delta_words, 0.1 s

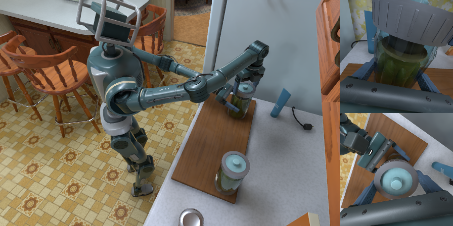R 353 666 743, 0 100 1, 95 0 33, 95. L 357 766 740, 80 27 -54, -56 0 -83, 93. Base. Camera 862, 0 75 66, 100 1 0

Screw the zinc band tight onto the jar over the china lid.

R right 0 cw 2 close 4 L right 0 tipaway 0 close 5 B500500500
